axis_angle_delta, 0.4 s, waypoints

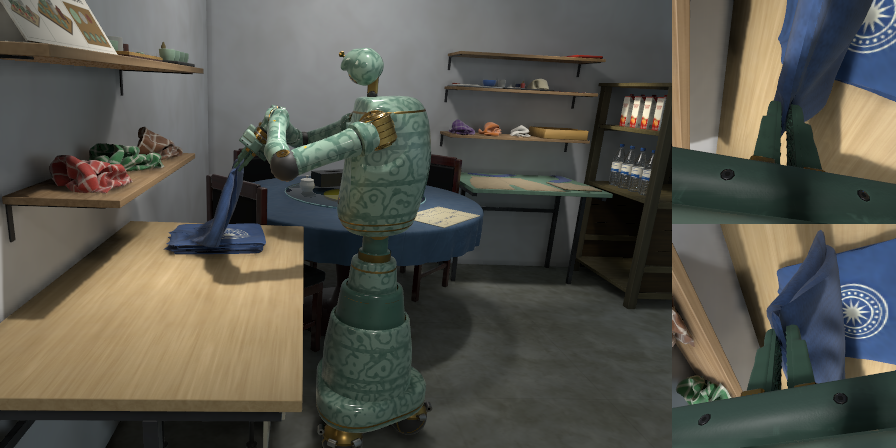R 525 -143 1114, 62 7 -78, -78 -7 -63, 7. L 506 85 1113, 62 5 -79, -78 -8 -62, 7. Base. Camera 249 1855 1397, -5 -96 -26, -100 4 5

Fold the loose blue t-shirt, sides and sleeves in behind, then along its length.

right position: -2.3 0.6 4.5; rotation: -0.03 0.05 -1.00 5.1; gripper: 0.6
left position: -0.1 0.6 4.6; rotation: 0.00 0.00 -1.00 5.0; gripper: 0.5
base: 0.0 0.0 0.0
